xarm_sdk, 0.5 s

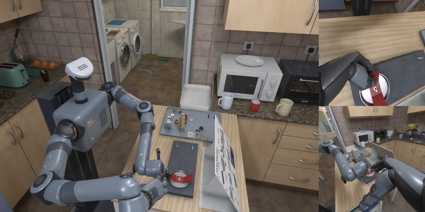R 545 -321 298, -49 43 -76, 66 75 0, 96, tips 17 -13 122, 29 106 123, 6 107 125, -18 107 121. L 561 -62 66, 56 60 -57, 69 4 72, 10, tips 16 -33 123, 25 -59 124, 6 -59 124, -13 -42 58. Base. Camera 755 -775 1005, -27 78 -56, 95 33 0
right.set_servo_cartesian([544.7, -321.2, 298.4, -179.6, -40.2, 138.2])
right.set_gripper_position(850)
right.move_thumb(16.9, -12.8, 121.9)
right.move_index(29.1, 106.0, 123.5)
right.move_middle(5.6, 107.0, 124.6)
right.move_ring(-18.0, 106.9, 121.1)
left.set_servo_cartesian([560.7, -62.4, 65.8, 128.0, -23.2, 119.9])
left.set_gripper_position(86)
left.move_thumb(16.3, -33.1, 122.7)
left.move_index(24.6, -59.3, 124.2)
left.move_middle(5.6, -59.3, 124.2)
left.move_ring(-13.4, -41.7, 58.3)
base.move(0.0, 0.0, 0.0)

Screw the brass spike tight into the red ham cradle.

right.set_servo_cartesian([544.6, -321.1, 298.4, -179.6, -40.2, 138.2])
right.move_thumb(16.8, -12.7, 121.9)
right.move_index(29.1, 105.9, 123.5)
right.move_ring(-18.0, 106.8, 121.1)
left.set_servo_cartesian([534.9, -64.8, 89.8, 128.1, -23.2, 119.8])
left.set_gripper_position(117)
left.move_thumb(16.3, -31.5, 123.1)
left.move_index(25.3, -61.5, 124.5)
left.move_middle(5.6, -62.1, 124.5)
left.move_ring(-13.2, -40.2, 66.7)
